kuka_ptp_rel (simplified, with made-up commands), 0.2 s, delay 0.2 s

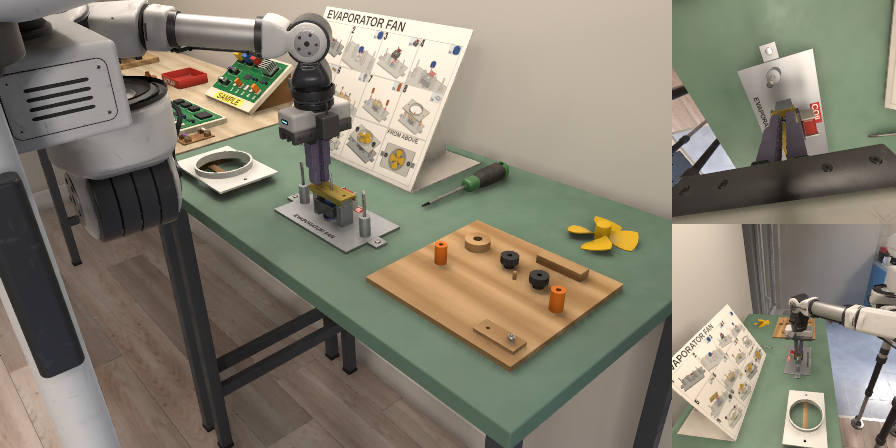R joints -89 108 85 127 73 84 -130, 585 144 66, 0 0 -100, 100 2 0, 7. Torso joints 585. Base. Camera 96 -648 483, 48 73 -48, 82 -57 -6

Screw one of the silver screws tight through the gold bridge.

PTP_REL {A1 0.34, A2 -2.18, A3 -1.00, A4 0.02, A5 1.22, A6 2.13, A7 23.17}
GRIP(0.0)
